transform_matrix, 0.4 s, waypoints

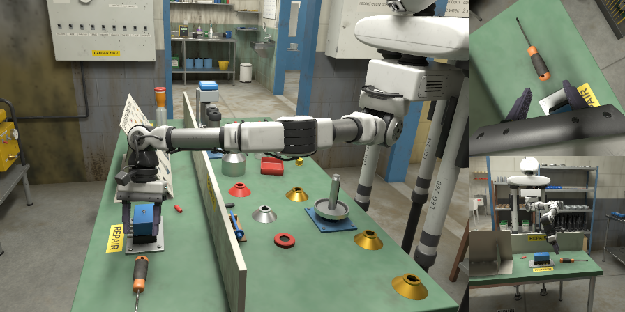R 929 46 92, 12 33 -94, 92 -39 -2, 62. Base. Camera 952 825 608, -29 -88 -38, -95 30 3
matrix: 0.373 0.920 0.122 0.929 0.859 -0.392 0.331 0.046 0.352 -0.019 -0.936 0.092; gripper: 0.062
base: 0.000 0.000 0.000

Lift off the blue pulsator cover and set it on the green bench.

matrix: 0.878 0.386 0.284 0.900 0.373 -0.922 0.103 -0.011 0.301 0.016 -0.953 0.124; gripper: 0.109
